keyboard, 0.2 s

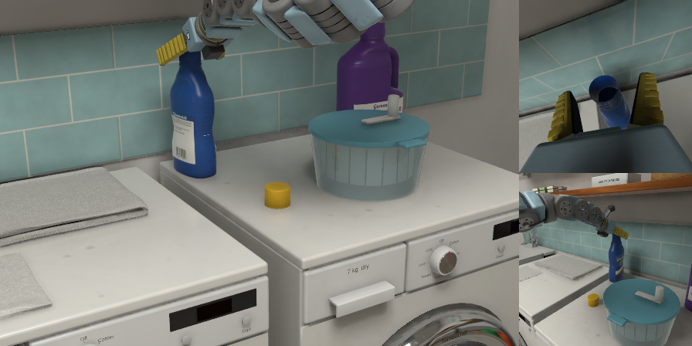R -145 293 1524, -41 53 74, 88 0 48, 92. Base. Camera 537, 0 34 94, 100 1 0

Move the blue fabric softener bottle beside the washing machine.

> x40
